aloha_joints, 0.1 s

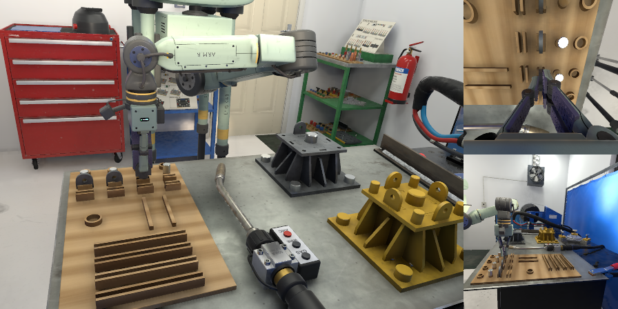R joints -31 109 80 126 69 86 -6, 528 -218 74, 0 0 -100, -100 1 0, 5. Torso joints 591. Base. Camera 1265 -314 432, -84 36 -40, 36 93 8
[-0.541, 1.901, 1.405, 2.206, 1.210, 1.500, -0.103, 0.04, 0.591, 0.000, 0.000, 0.000]

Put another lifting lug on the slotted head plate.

[-0.599, 1.924, 1.322, 2.192, 1.142, 1.555, -0.055, 0.00, 0.591, 0.000, 0.000, 0.000]
